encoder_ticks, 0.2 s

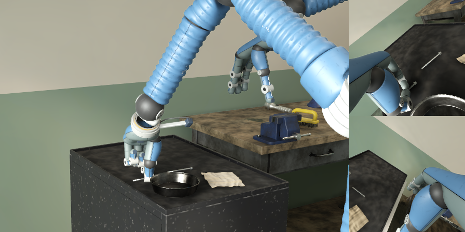R joints 138 7 59 99 97 60 -93, 654 68 268, 0 0 -100, 100 0 0, 154, tips 26 -17 196, 37 167 199, 7 168 200, -22 168 194. L joints 130 9 -19 101 103 -30 -129, 726 426 2, 4 -1 -100, -95 30 -4, 0, tips 30 -62 176, 33 -86 178, 11 -70 105, -18 -67 93. Torso joints 329. Camera -812 1315 618, 82 -53 -22, -54 -84 2
3614,2132,2722,3175,3147,2727,991,154,26,-17,196,37,167,199,7,168,200,-22,168,194,3526,2147,1830,3200,3225,1701,580,0,30,-62,176,33,-86,178,11,-70,105,-18,-67,93,329

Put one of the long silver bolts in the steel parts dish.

3614,2132,2722,3176,3147,2727,991,154,26,-17,196,37,167,199,7,168,200,-22,168,194,3538,2145,1827,3205,3209,1704,594,0,30,-64,175,33,-84,177,11,-72,104,-18,-68,93,329
